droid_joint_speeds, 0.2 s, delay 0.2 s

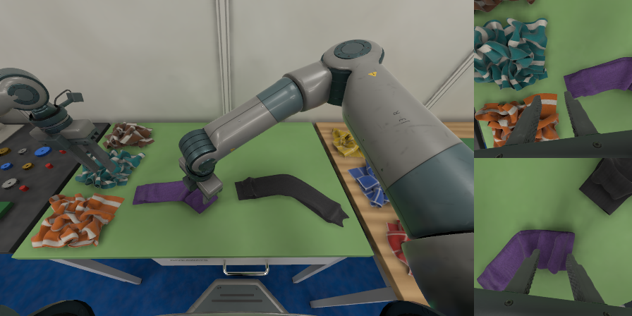R joints 99 2 -107 119 -105 67 -13, 433 123 858, 17 17 -97, -69 -68 -24, 50. L joints 118 75 -117 118 99 -83 42, 480 426 938, 0 -8 -100, 0 -100 8, 44. Torso joints 648. Base. Head 0 48. Camera 134 3 1371, 67 0 -75, 0 -100 0

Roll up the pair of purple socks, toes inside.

[0.14, 0.33, 0.05, 0.17, 0.31, 0.07, -0.29, 0.61, -0.04, -0.11, 0.02, 0.17, -0.09, 0.04, 0.10, 0.59, 0.000, 0.000, 0.000, 0.00, 0.00, 0.00]
